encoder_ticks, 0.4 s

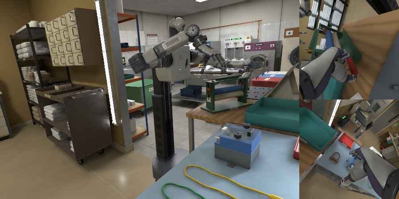R joints 89 72 -64 114 -104 85 -140, 518 -340 324, 0 0 -100, 100 0 0, 96, tips 15 -12 123, 21 106 124, 4 106 125, -13 107 122, -28 104 102. L joints 49 63 -52 93 113 -76 -108, 507 283 92, 33 -19 -92, 50 87 0, 55, tips 16 -10 125, 24 -81 125, 6 -80 125, -10 -43 56, -22 -41 51. Torso joints 731. Base. Camera 913 -1247 444, -67 70 -26, 74 67 -8
3063,2873,1324,3349,866,3020,454,96,15,-12,123,21,106,124,4,106,125,-13,107,122,-28,104,102,2605,2760,1452,3109,3332,1181,822,55,16,-10,125,24,-81,125,6,-80,125,-10,-43,56,-22,-41,51,731,0,0,2048

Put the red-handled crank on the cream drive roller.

3064,2873,1325,3350,866,3020,454,96,15,-12,123,21,106,124,4,106,125,-13,107,122,-28,104,102,2606,2762,1454,3118,3332,1180,830,40,18,-48,116,22,-61,122,5,-63,120,-10,-42,56,-21,-41,52,732,0,0,2048
